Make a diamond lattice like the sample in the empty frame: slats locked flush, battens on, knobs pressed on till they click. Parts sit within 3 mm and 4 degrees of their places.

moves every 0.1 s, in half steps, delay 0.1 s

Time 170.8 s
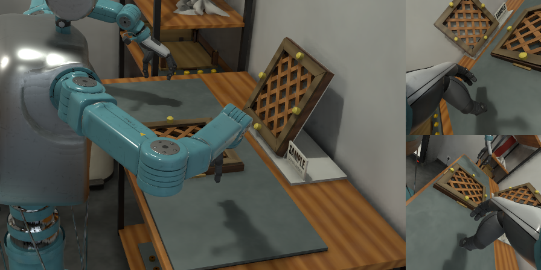C529 R528710584500600500494500600060t515509624i524584625m506584625e496658499 L480710731500600500400500494060t515491625i524416626m507416625e385652741

done
